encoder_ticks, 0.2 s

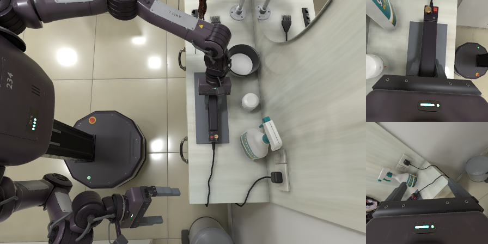R joints 0 -3 27 145 -85 -72 -66, 467 -260 230, 84 -6 -54, -43 -68 -60, 110. L joints 77 20 -87 46 -66 19 -154, 633 80 54, 1 -50 -87, -100 1 -2, 34. Torso joints 797. Camera 511 -170 925, 1 21 -98, 100 -2 0
2045,2008,2355,3693,1086,1223,1297,110,2928,2272,1056,2569,1292,2266,291,34,797

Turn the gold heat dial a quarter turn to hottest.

2045,2007,2356,3694,1086,1224,1297,110,2913,2257,1041,2529,1306,2281,276,0,797
